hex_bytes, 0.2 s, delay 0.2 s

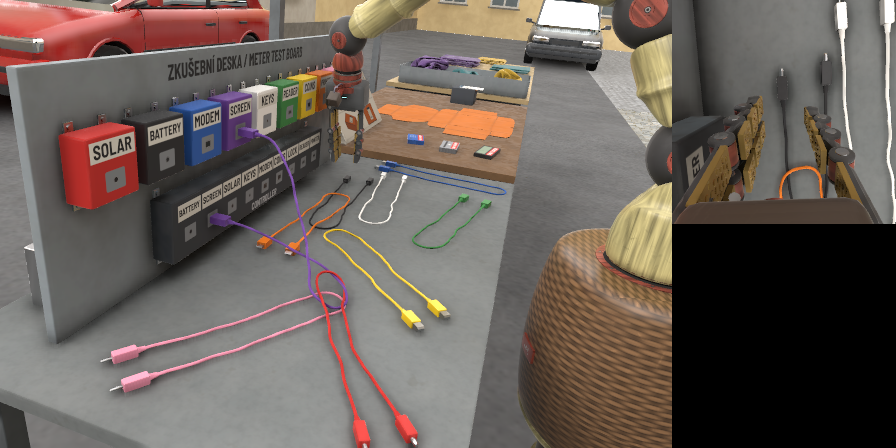R 55 350 1260, 8 98 20, 95 -1 -33, 40. Base. Camera 435, 3 39 92, 100 -8 0

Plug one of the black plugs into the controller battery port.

80280081D7FA7FA815B2D800800800
